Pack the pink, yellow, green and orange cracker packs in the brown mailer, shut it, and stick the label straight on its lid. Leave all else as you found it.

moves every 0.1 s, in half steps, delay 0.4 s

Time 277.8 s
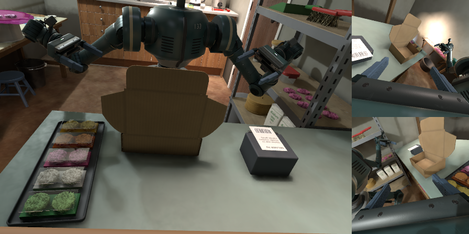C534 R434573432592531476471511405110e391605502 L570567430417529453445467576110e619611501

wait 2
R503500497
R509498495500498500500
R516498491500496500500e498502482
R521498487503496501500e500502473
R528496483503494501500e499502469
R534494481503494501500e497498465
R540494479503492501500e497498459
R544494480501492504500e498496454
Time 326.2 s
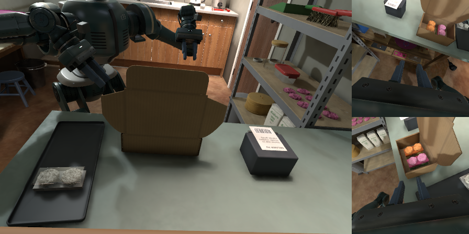C534 R453578402569572494491500400032e343553390 L522578476511572431401500484032e530590566

B501507486
B502512475
B504517466
B505522456
B506527448
B507530440
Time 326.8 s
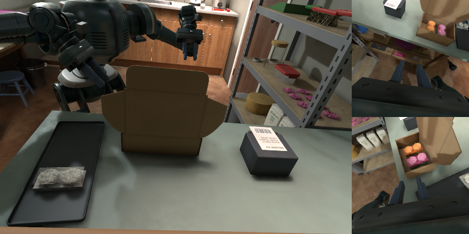C534 R452578402569572492489500401032e341553395 L523578474509572431401500487032e534590563

B509533435
B509535430
B510537426
B510538423
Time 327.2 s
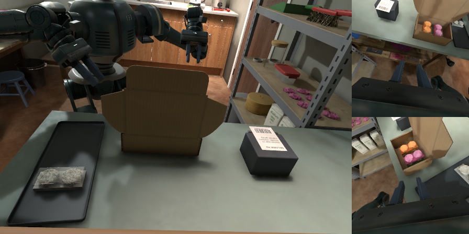C534 R446578403568572483476500403032e335553412 L526578466500572431400500500032e550589551

B510538423
B510538423
B510537425
B509535429
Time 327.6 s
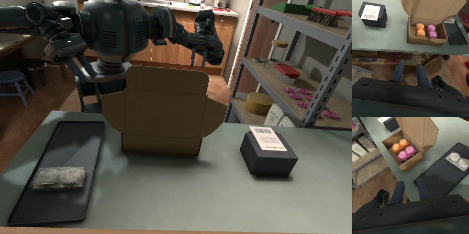C534 R438578407563572470456500410032e331553439 L529578452486572432402500521032e571589530

B508532435
B507529441
B506526448
B505522456
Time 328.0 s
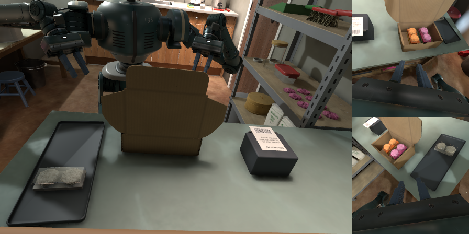C534 R430578413555572457438500422032e332553467 L528578436471572437409500542032e586589504

B504517466
B503512475
B502507486
hold
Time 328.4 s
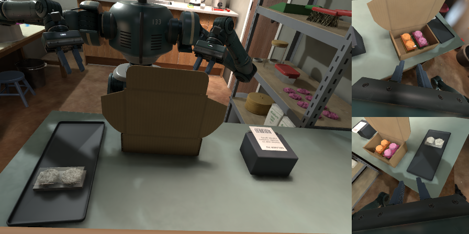C534 R425578418547572448426500433032e337553487 L526578425461572442417500556032e593589484

hold
hold
hold
hold
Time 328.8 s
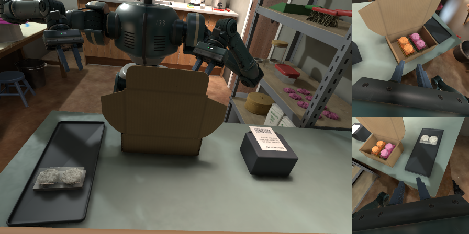C534 R423578420543572445422500438032e339553492 L524578421458572445421500561032e595590477

R500504500 L500504500
R500516500e500516500 L500514500e500516500
R500532500e500532500 L500530500e500532500
R500542500e500542500 L500544500e500542500
R500542500e500542500 L500544500e500542500
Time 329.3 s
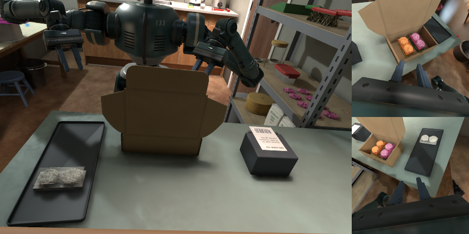C534 R423578420543572446422500438032e339553492 L524578421458572445421500561032e595590477

R500532500e500536500 L500534500e499534496
R500516500 Le499518496
hold
hold
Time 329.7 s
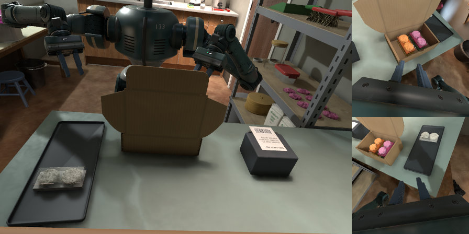C534 R423586420543572446422500438032e339561492 L524586421458572445421500561032e595597478

hold
hold
R502494480501490502500 L524496488500506500500
R504486459501478504500 L550490474501514497500
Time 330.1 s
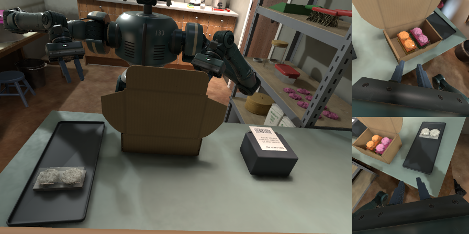C534 R423587420543572446422500438032e339563492 L524587421458572445421500561032e595599477

R508478439504468505500 L574486462503522497500
R507474431504464505500 L584482454503524495500
R506474427504462505500 L590482453501526496500e505486494
R506474427502460508500 L590482453501526496500e501482483
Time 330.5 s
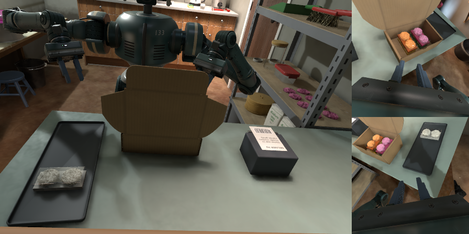C534 R423586416546573449426500432032e340561489 L529586419456572447424500564032e596599479

R512472425502460508500 L590482453503528495500e503468478
R521472426502462508500 L592480452503526495500e508450479
R536474428504462505500 L591480450502526493500e506440473
R549472430502462506500 L586480448500528494500e500432460
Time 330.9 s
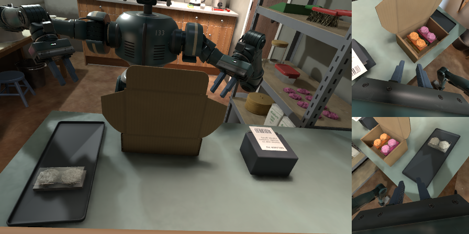C534 R425581401555576465447499415032e345556474 L547583409449575457437501578032e597596479

R570474436502466506500 L574478441502532493500e483432440
R587478443502470506500 L552476438502534493500e468426426
R597482448501474504500 L502474439502534493500e456426420
R593490450499476504500 L457476442502530493500e453432431
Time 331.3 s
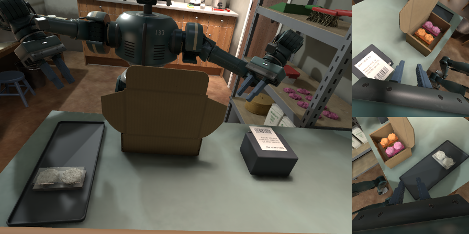C534 R432575387559579483473500404032e359551455 L565578399444577470454501589032e598584473

R565504446501476504500 L420482452502522493500
R532516444501478504500 L406486461501516496500
R509516462501486502500 L400492462501516497500
L408496460501518497500e449462457
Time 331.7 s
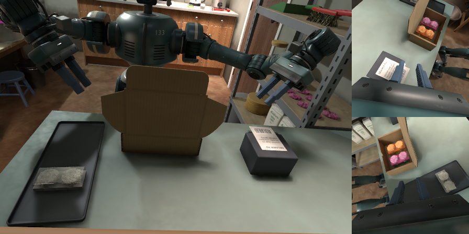C534 R453571375558581498496500400032e381547439 L566573385441580487479500598032e590569457

L437506453501520496500e441450458
L474516450501518496500e427458456
L493516464499512498500
hold
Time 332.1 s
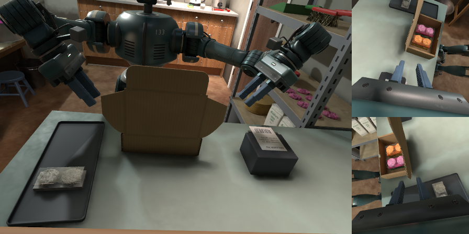C534 R456574368557582504505501400032e396548433 L548572378442581495490499599032e580564447

hold
hold
R513518502 L484518503
R529536505500498500500 L468536506
